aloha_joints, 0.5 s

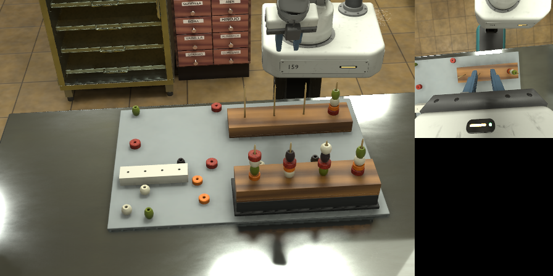R joints 10 9 113 -5 79 -13, 405 -78 1141, -37 -3 -93, -9 100 1, 29. Torso joints 554. Camera 1651 -162 1930, -75 -7 -65, -6 100 -4
[0.166, 0.158, 1.973, -0.091, 1.381, -0.226, 0.27, 0.554]

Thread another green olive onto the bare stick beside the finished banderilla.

[0.442, 0.266, 1.916, -0.199, 1.298, -0.451, 0.27, 0.554]
